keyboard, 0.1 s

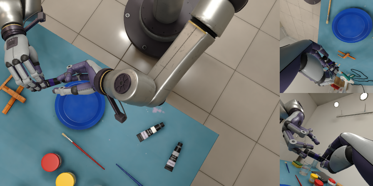R -280 745 153, 40 50 -77, 9 -86 -51, 3, tips 17 38 137, 23 58 138, 6 57 138, -12 54 133. L -214 717 142, -96 22 -17, -5 -73 -69, 41, tips 17 -29 137, 27 -98 139, 6 -75 137, -10 -26 90. Camera 1683, 0 99 17, 100 0 0

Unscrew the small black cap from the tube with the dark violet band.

R> x3 L> x2 middle 0 1 -1
